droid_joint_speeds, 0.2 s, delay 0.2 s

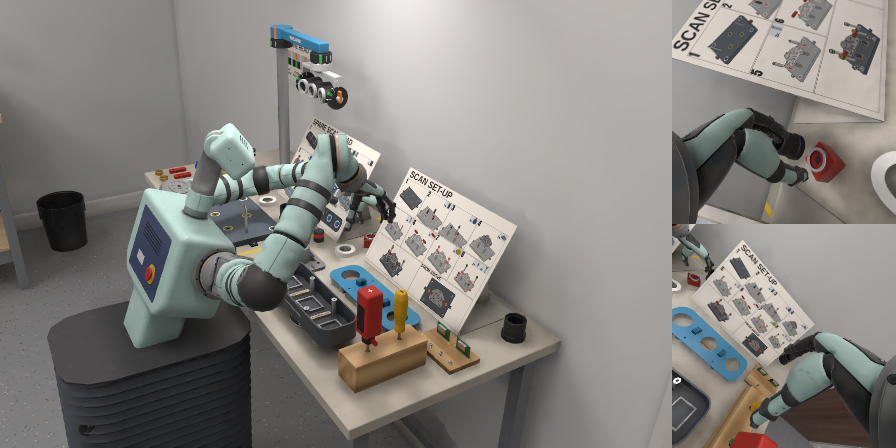R joints 88 128 -18 103 159 -117 62, 391 -402 1130, 0 0 -100, 100 0 0, 81, tips 13 -10 103, 18 89 104, 3 90 105. L joints 100 40 -50 90 81 -92 56, 672 7 884, 19 7 -98, -80 58 -12, 49, tips 13 -10 105, 17 -70 106, 3 -73 105. Torso joints 75. Base. Camera -279 -1419 1746, 45 77 -46, 87 -50 1

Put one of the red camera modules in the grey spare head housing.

[-0.01, 0.00, 0.01, 0.00, 0.00, 0.00, 0.00, 0.00, 0.000, 0.000, 0.000, 0.000, 0.000, 0.000, 0.000, 0.000, 0.000, 0.00, 0.00, 0.00, -0.01, -0.01, 0.01, -0.01, 0.25, 0.000, 0.000, 0.000, 0.000, 0.000, 0.000, 0.000, 0.000, 0.000, 0.000, 0.000, 0.000, 0.00]
